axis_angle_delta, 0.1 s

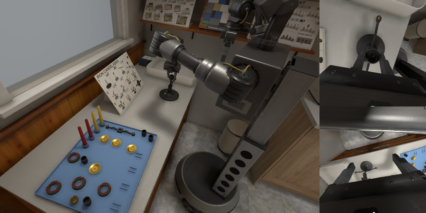R 210 14 462, 0 0 -100, -26 97 0, 110. L 540 -57 171, 8 -26 -96, -96 -29 0, 40. Base. Camera 0 866 766, 43 -64 -64, -79 -61 8

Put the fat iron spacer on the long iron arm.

right position: 0.0 0.0 0.0
left position: 0.0 0.0 -0.4; rotation: -0.87 -0.48 -0.12 0.1; gripper: 2.9
base: 0.0 0.0 0.0
